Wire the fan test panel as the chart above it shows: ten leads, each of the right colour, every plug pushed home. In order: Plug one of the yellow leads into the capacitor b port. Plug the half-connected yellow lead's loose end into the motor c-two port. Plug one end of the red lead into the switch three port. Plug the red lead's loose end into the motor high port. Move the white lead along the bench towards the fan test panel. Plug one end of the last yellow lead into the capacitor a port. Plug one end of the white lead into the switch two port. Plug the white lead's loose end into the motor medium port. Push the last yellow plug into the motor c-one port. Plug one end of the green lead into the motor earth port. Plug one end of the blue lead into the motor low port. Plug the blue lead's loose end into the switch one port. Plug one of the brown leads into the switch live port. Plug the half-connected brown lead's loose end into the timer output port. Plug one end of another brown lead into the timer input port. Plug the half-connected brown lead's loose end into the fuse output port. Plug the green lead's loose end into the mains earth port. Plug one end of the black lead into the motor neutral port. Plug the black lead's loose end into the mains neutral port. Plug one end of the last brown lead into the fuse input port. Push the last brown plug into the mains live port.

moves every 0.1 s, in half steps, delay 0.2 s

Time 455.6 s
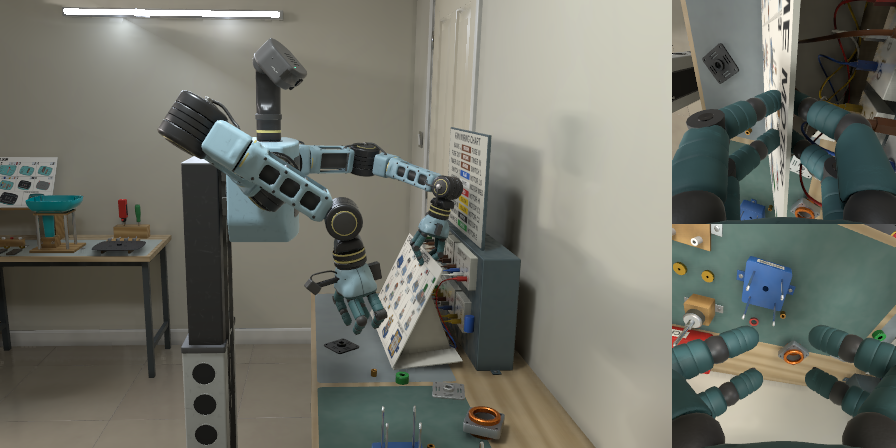C512 R520601515518598507465500594031t519476609i519524609m481524609r481476609e445507510 L569609668474597503596525511000t518505629i519493628m481491629r481504630e525542715

L497496501500500511500
L497500501500500513500
L497504501500500513500
L499506502500500511500
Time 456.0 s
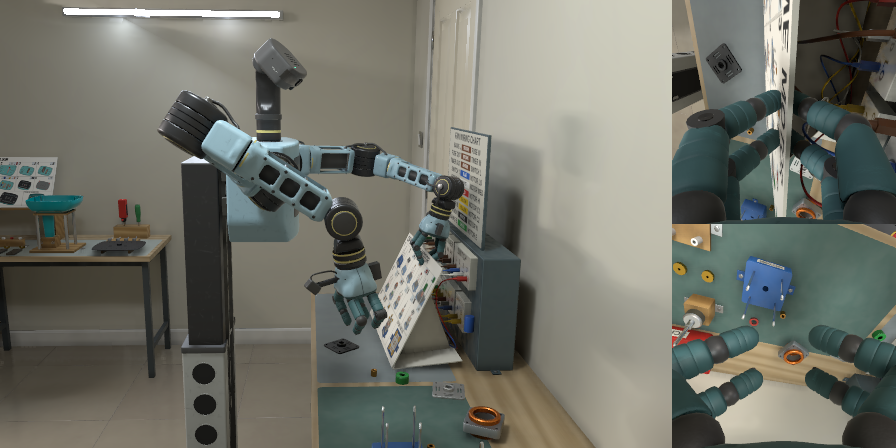C512 R520601515518598507465500594031t519476609i519524609m481524609r481476609e445507510 L569609668470595503595529511000t518505629i519492628m481491629r481504630e526542714

L499506502501500509500
L500506500
L499508502
L499508502
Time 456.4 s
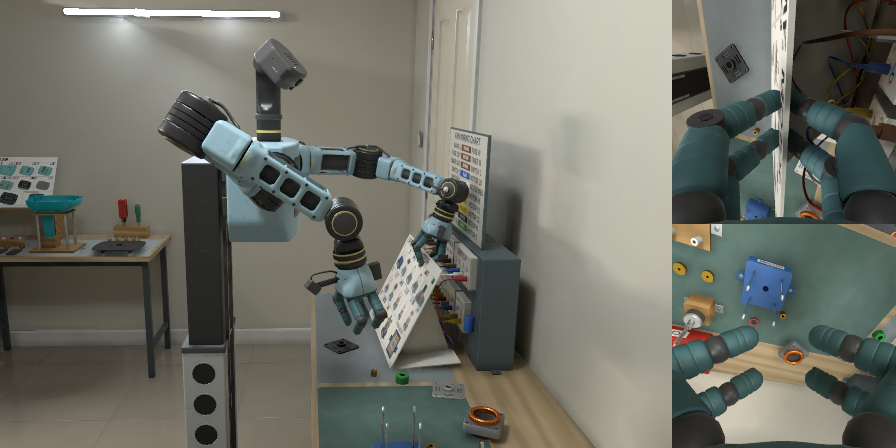C512 R520601515518598507465500594031t519476609i519524609m481524609r481476609e445507510 L569610668465594503593534511000t518505629i519492628m481491629r481503630e527544711

L499508502t500477484i500529482r500463467
L497506501
L497498501
hold
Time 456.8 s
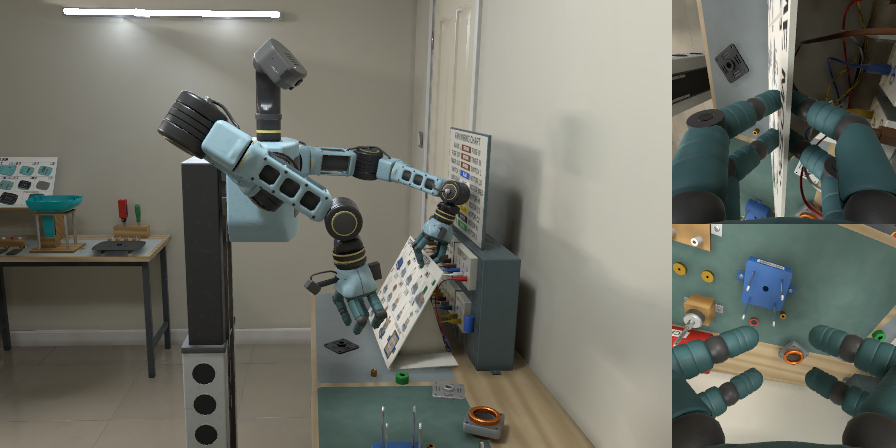C512 R520601515518598507465500594031t519476609i519524609m481524609r481476609e445507510 L569611668465594503593535511000t518505629i519492629m481491629r481503630e528544710

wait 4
L497500501500500500500t500479486i500527483m500531479r500466470
Lt500490495i500513494m500515493r500482490
Lt500501500i500499500m500499500r500501500
Lt500503500i500497500m500497500r500503500
L497498503t500504500i500496500m500496500r500504500
Lt500514500i500486501m500486501r500517500
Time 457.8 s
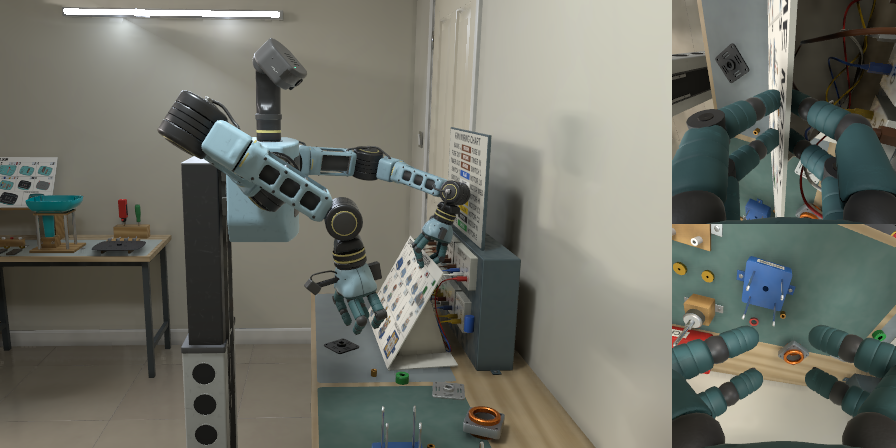C512 R520601514518598507465500594031t519476609i519524609m481524609r481476609e445507510 L569611668464593503593535511000t519507630i519491629m481490630r481505631e528544710

Lt500519501i500483502m500484501r500522500
Lt500514501i500489501m500490501r500516500
hold
Li500498500m500499500r500502500
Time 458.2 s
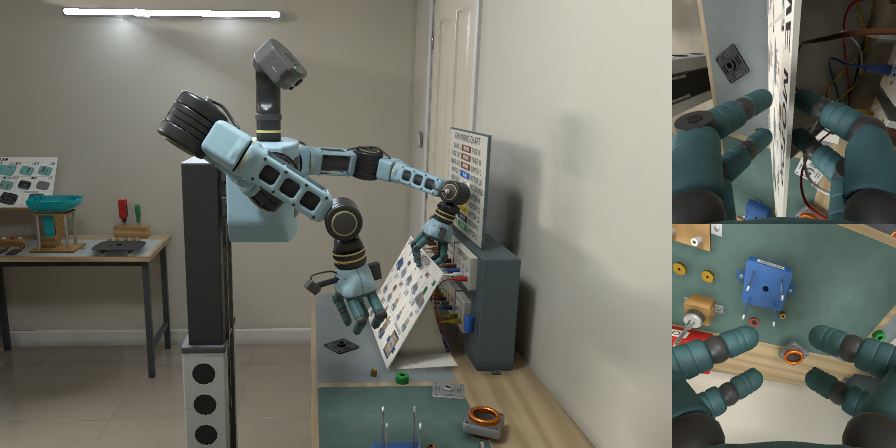C512 R520601514518598507465500594031t519476609i519524609m481524609r481476609e445507510 L569611668465593503593535511028t519522630i519478630m481477631r481521631e528544711

hold
hold
L499486502500500496500
L501470503499500491500
L501442503500500483500
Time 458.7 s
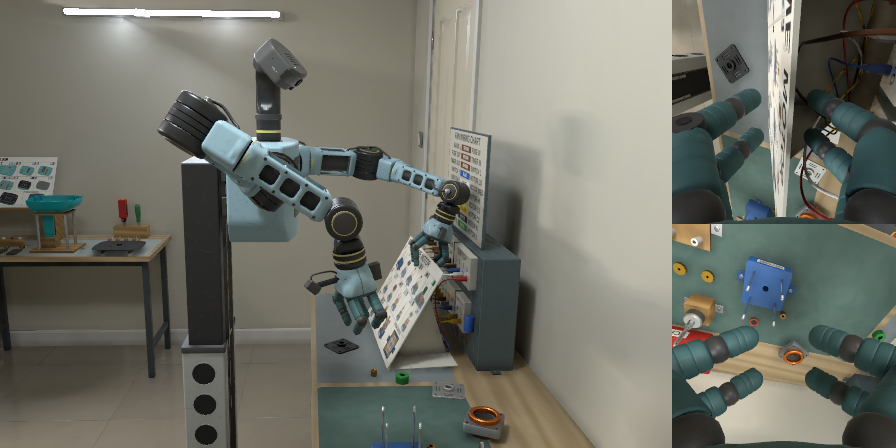C512 R520601514518598507465500594031t519476609i519524609m481524609r481476609e445507510 L569611668465594503593535511034t519525631i519475631m481475631r481526631e528544711

L497420503500500477500
L473408503501500475500
L443408504501500475500
L409422509500500477500
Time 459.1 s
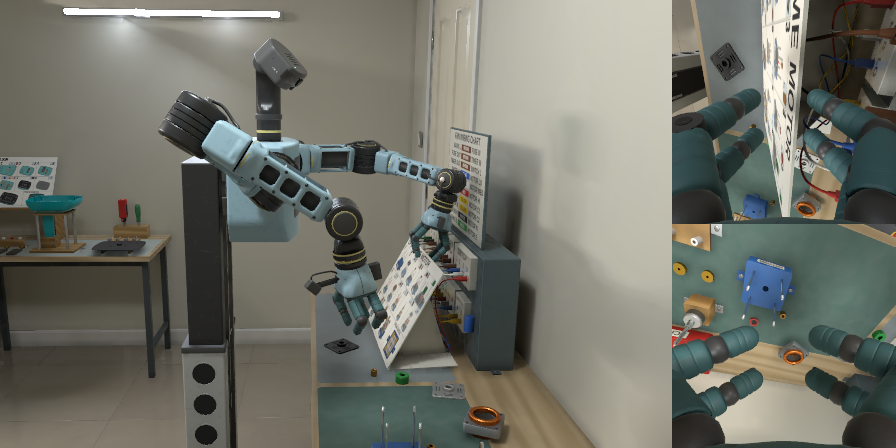C512 R520601514518598507465500594031t519476609i519524609m481524609r481476609e445507510 L569600668476597503596524511034t519525631i519475631m481475631r481526631e525538716

L387438511501500479500
L371454514500500483500
L367464512501500485500
L367470512500500487500
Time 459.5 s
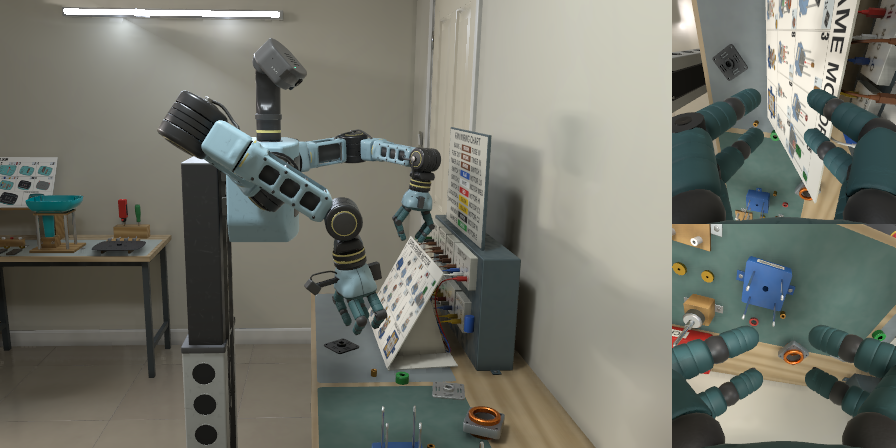C512 R520601515518598507465500594031t519476609i519524609m481524609r481476609e445507510 L554589670489599504599510512034t519525631i519475631m481475631r481526631e515533729

L376474512500500489500
L396478510501500492500e444490541
L418484508500500494500e459490525
L449492506
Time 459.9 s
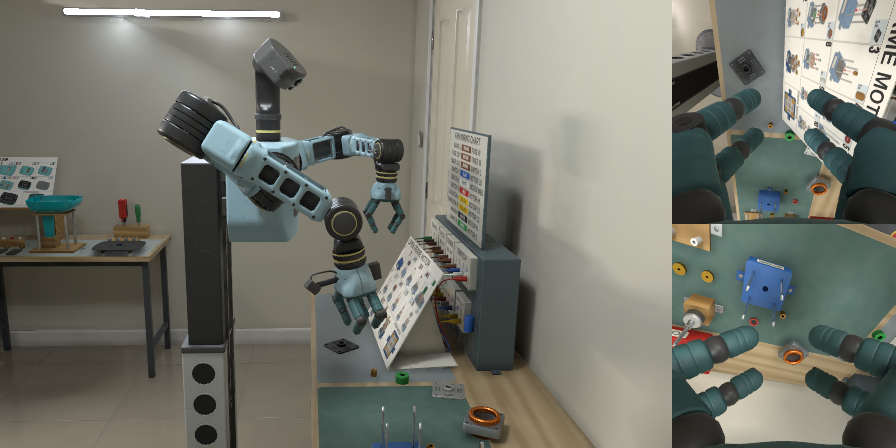C512 R520601515518598507465500594031t519476609i519524609m481524609r481476609e445507510 L535585671498600504599502511034t519525631i519475631m481475631r481526631e504532738

L473496503
hold
hold
hold
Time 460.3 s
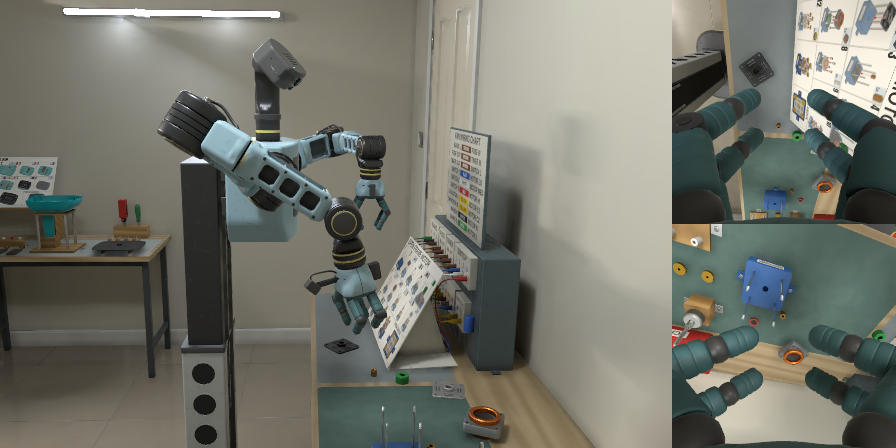C512 R520601515518598507465500594031t519476609i519524609m481524609r481476609e445507510 L529584672499600504599500512034t519525631i519475631m481475631r481526631e501531740

hold
hold
hold
hold
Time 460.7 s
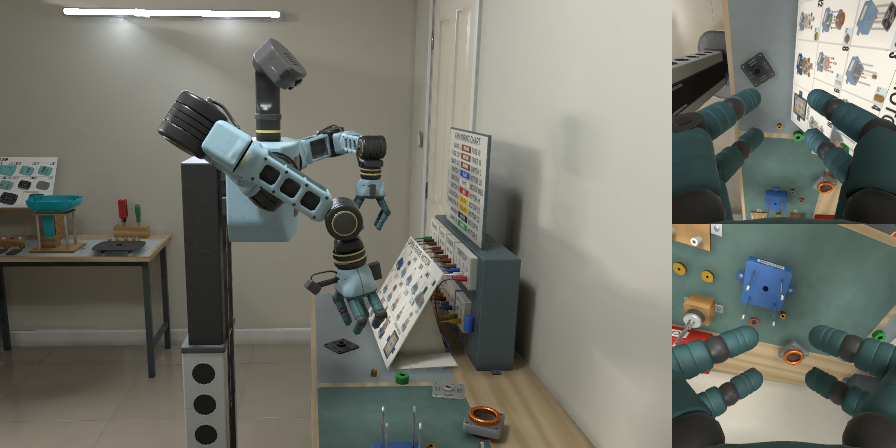C512 R520601515518598507465500594031t519476609i519524609m481524609r481476609e445507510 L529584672499600504599501512034t519525631i519475631m481475631r481526631e501531740

hold
hold
hold
hold
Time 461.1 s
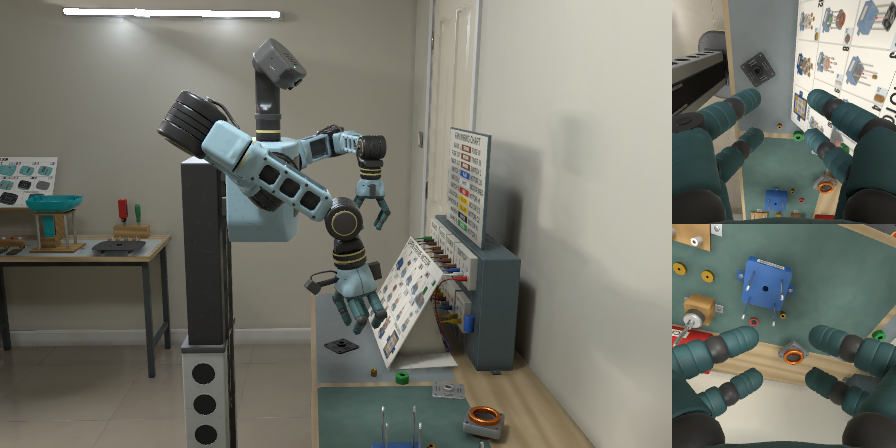C512 R520601515518598507465500594031t519476609i519524609m481524609r481476609e445507510 L529584672499600504599501512034t519525631i519475631m481475631r481526631e501531740

hold
hold
hold
hold
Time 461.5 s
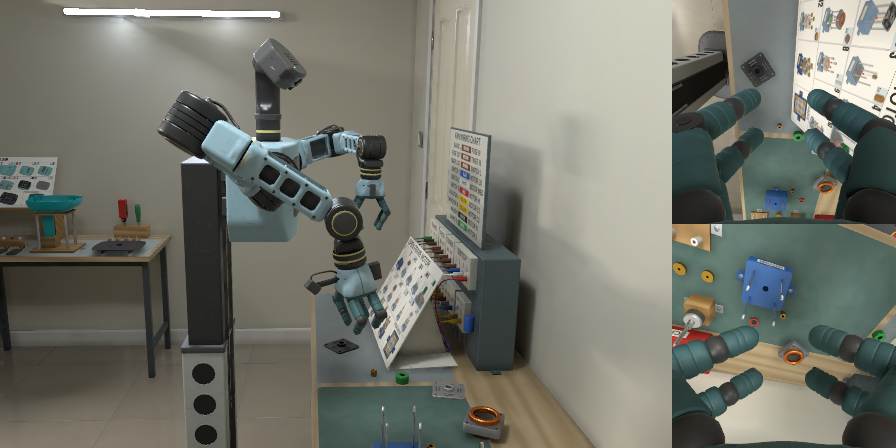C512 R520601515518598507465500594031t519476609i519524609m481524609r481476609e445507510 L529584672499600504599501512034t519525631i519475631m481475631r481526631e501531740

done
